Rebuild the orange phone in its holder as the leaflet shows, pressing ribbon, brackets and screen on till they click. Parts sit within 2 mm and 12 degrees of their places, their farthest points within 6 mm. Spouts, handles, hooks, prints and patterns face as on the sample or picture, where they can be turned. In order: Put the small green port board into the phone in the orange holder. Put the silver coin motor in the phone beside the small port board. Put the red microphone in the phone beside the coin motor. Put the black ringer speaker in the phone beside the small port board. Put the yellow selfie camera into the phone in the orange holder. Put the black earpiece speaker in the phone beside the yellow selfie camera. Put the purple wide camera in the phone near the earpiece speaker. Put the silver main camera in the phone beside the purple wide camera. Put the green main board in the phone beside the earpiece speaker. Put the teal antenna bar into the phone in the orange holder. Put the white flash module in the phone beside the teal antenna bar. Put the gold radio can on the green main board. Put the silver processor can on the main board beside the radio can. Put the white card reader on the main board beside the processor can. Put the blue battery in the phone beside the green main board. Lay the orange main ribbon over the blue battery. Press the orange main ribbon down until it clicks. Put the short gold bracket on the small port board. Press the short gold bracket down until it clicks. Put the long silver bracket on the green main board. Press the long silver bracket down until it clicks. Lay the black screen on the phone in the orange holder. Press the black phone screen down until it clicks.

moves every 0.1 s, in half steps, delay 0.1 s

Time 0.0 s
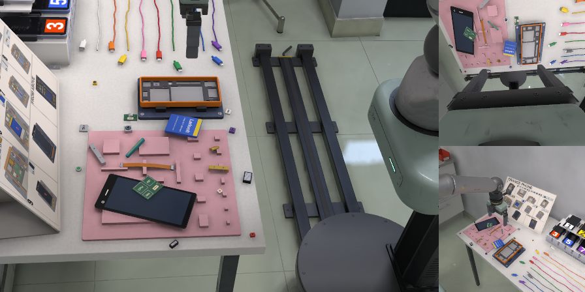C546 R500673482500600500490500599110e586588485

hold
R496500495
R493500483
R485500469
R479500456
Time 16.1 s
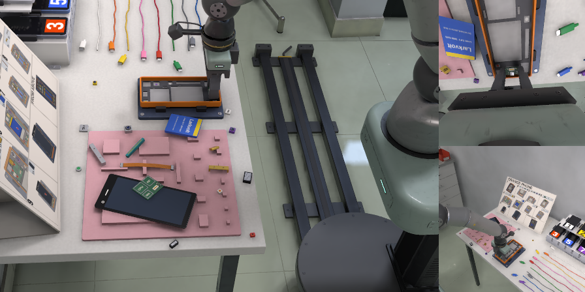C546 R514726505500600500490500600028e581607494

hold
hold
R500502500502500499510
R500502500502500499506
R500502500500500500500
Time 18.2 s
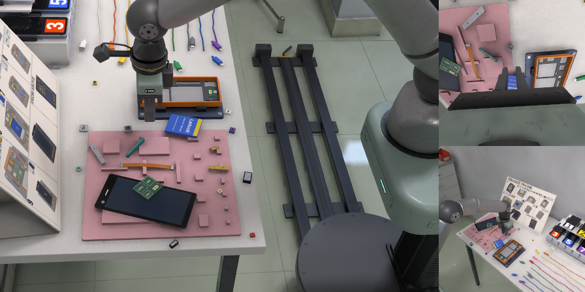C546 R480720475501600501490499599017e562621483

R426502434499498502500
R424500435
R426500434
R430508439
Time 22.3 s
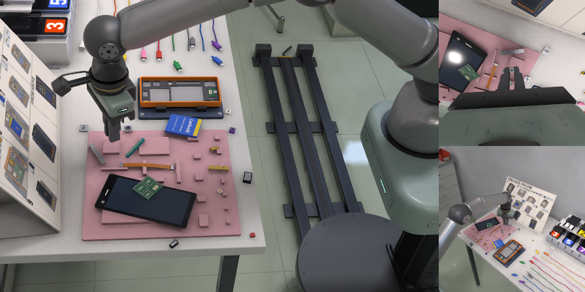C546 R466720461500600500445500584009e551634479

R554500540502464499500
R554500542499464498500
R555498544499464498500
R554500542500464500500
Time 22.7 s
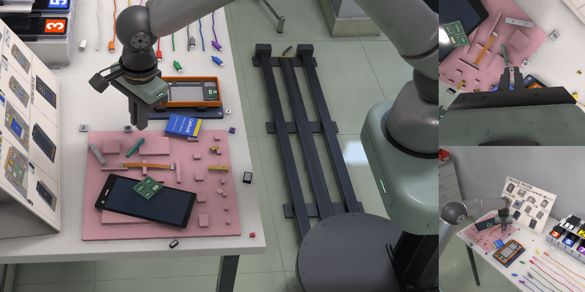C546 R479720471500600500424500565009e560623486

R554500540500462500500
R552500543500464500500
R552500543500464500500
R554500542499464498500
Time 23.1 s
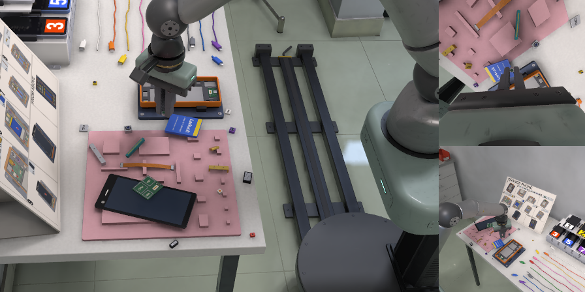C546 R491720480499600500409499541009e568616492

R554500540499464498500
R554504540502464499500
R554508542502464499500
R549512540500466500500
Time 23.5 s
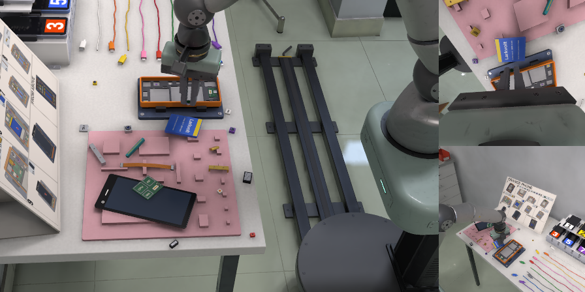C546 R503720490500600500401500514009e577610498

R544514535500470500500
R532510524500480500500
R519508515499490498500
R509504508
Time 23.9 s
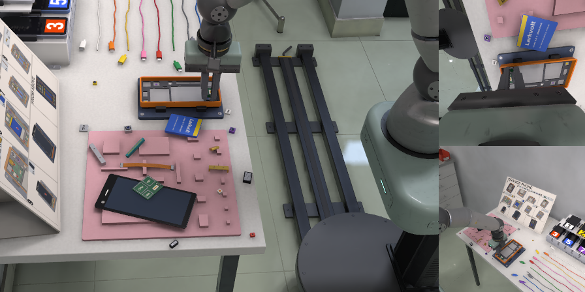C546 R512723497499600500400499492009e583607501

R503502503
hold
hold
R500506500
R500514500
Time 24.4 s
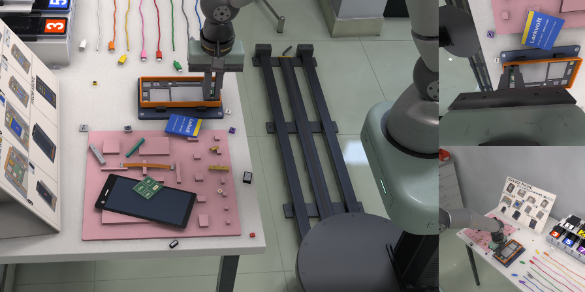C546 R513723498500600500400500490009e583607502

R500514500
R500510500
R500506500
R500506500
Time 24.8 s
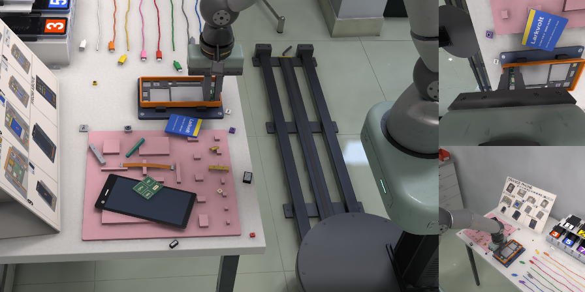C546 R513726498500600500400500490009e582608502

hold
hold
R500500500501500502504
hold
